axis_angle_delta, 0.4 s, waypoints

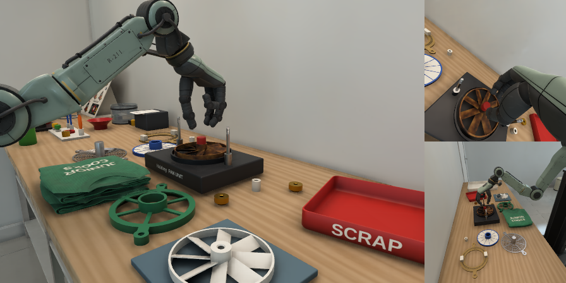R 649 -173 135, 0 0 -100, 98 -18 0, 36, tips 19 29 148, 31 83 150, 8 84 150, -13 48 80. Base. Camera 81 -676 269, 75 62 -24, 63 -77 -2

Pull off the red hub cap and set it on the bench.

position: 0.0 0.0 -4.2; gripper: 3.6; thumb: 0.0 0.0 0.0; index: 0.0 0.0 0.0; middle: 0.0 0.0 0.0; ring: 0.0 0.0 0.1
base: 0.0 0.0 0.0
